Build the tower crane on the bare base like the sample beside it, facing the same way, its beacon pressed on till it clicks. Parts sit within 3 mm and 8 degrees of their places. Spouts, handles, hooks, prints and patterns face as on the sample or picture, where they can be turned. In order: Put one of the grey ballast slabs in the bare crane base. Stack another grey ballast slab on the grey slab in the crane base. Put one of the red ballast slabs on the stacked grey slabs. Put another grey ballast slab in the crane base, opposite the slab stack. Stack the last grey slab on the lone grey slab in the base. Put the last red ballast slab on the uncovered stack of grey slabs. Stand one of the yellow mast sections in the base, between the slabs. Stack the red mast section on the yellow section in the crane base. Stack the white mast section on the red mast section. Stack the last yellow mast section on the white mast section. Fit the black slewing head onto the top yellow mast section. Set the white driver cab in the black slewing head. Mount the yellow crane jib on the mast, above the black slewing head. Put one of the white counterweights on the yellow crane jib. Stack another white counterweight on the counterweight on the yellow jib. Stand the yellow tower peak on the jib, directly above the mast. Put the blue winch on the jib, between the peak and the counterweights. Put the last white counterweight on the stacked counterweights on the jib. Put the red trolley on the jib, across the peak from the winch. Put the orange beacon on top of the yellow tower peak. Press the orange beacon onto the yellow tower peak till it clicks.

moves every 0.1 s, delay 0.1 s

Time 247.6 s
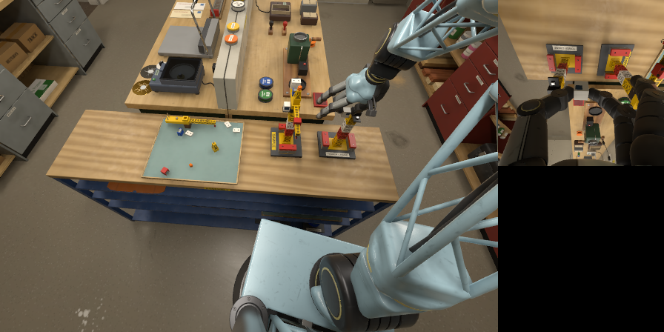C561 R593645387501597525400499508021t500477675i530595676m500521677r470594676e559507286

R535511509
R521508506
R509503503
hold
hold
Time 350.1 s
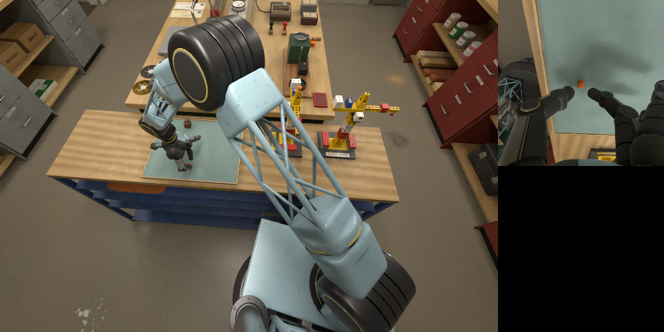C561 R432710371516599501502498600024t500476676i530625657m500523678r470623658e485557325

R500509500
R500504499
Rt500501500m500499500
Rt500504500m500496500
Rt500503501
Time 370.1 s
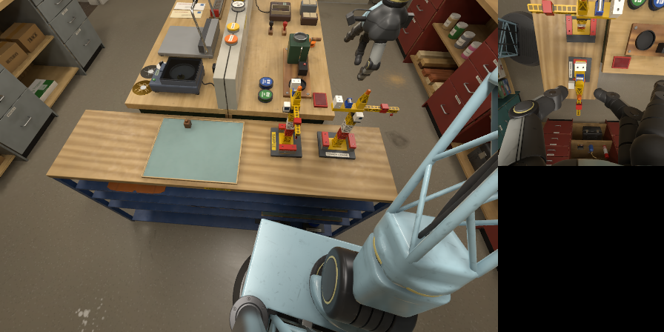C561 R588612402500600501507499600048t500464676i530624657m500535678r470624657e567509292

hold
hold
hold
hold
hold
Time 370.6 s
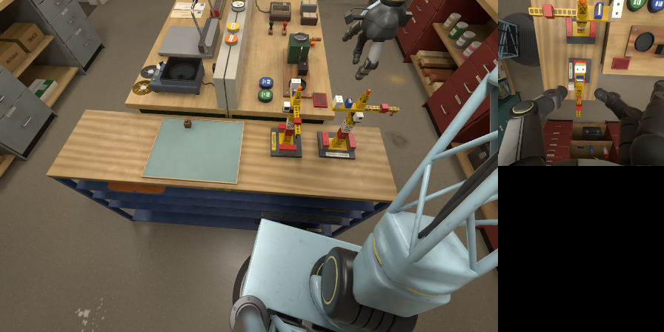C561 R587611402500600501507499600049t500463676i530624657m500535678r470624657e567509292

hold
hold
hold
hold
hold
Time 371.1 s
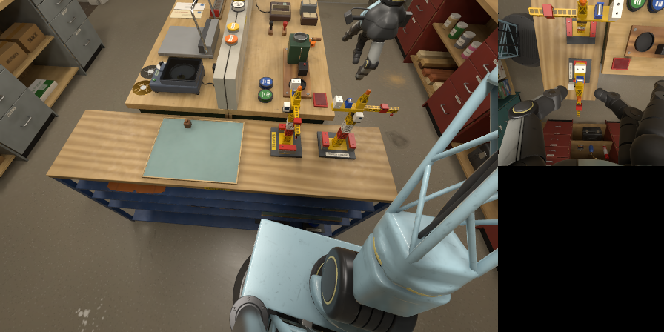C561 R587612402500600501507499600049t500463676i530624657m500535678r470624657e567509292

done
